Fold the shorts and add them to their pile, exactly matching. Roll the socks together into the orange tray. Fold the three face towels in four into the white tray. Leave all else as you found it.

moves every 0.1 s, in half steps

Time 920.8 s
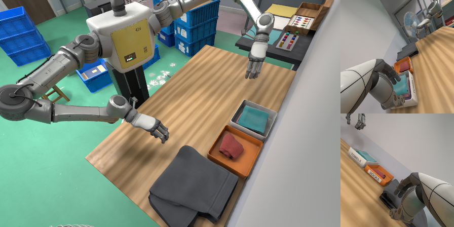C551 R480664355535592483583461461040t514523634i525579635m507579635r489579632e361596350 L591641429495598483529517594039t514477634i525422635m506422636r489421631e572574537

hold
hold
R496496502t500497500i500502500m500502500r500502500 L493496505t500502500i500497500m500497500r500497500
R494492502t500498500i500501500r500501500 L491494508500498500500i500499500m500498500r500498500
R494488502t499495500i500504500m500504500r500504500 L488494514t499504500i500496500m500496500r500495500
R493488503t500499500i500501500m500501500r500501500 L487494514500498500500t500501500i500499500m500499500r500499500
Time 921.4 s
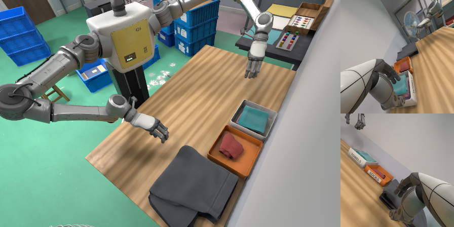C551 R479663355535592484583461461045t514520634i525581635m507581635r489581632e361595351 L590640431495599484529517594043t514479634i525419635m506419636r489418631e571573539

R493486503501500502500t499496500i500504500m500504500r500504500 L486492517500498500500t499504500i500496500m500496500r500496500
R491486504t500499500i500501500m500501500r500501500 L484490518500496500500t500501500i500499500m500499500r500499500
R491484504t499496500i500505500m500504500r500505500 L481490521t499504500i500496500m500496500r500496500
R491482504t500499500i500501500m500501500r500501500 L481490521502498499500t500501500i500499500m500499500r500499500
R491480504501500502500t499496500i500504500m500504500r500504500 L482490523502496499500t499504500i500496500m500496500r500496500
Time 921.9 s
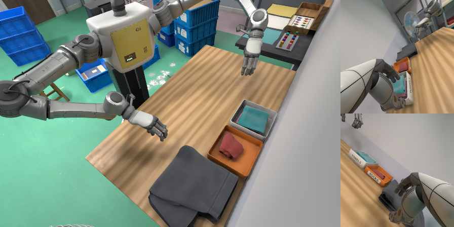C551 R478659356535592484584462461053t513516634i525585635m507585635r489586632e359592352 L586638435496599484526517595052t513483634i525415635m506415636r489414631e569571544

R491482504t500499500i500501500m500501500r500501500 L480490524t500501500i500499500m500500499r500499500
R491480504501500502500t499496500i500504500m500504500r500504500 L480488524500496500500t499504500i500496500m500497500r500496500
R489480505t500499500i500501500m500501500r500501500 L480488524t500501500i500499500m500499500r500499500
R488480503t499496500i500504500m500504500r500504500 L478488525503496501500t499504500i500496500m500496500r500496500
R489482505501500502500t500499500i500501500m500501500r500501500 L478490525t500501500i500499500m500499500r500499500
